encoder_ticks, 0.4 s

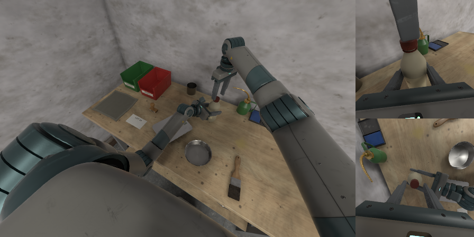R joints 76 -16 -59 40 -126 100 162, 715 137 217, 0 -1 -100, -91 41 -1, 58. L joints 14 8 -9 97 -146 48 -25, 734 130 88, 79 -45 -43, -49 -87 0, 65. Torso joints 908. Camera 121 41 725, 52 32 -79, 52 -85 0
2912,1868,1372,2498,611,3183,3894,58,2205,2141,1949,3155,390,2599,1766,65,908

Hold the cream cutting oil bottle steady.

2894,1863,1363,2476,606,3156,3888,58,2203,2141,1948,3158,389,2598,1766,60,908
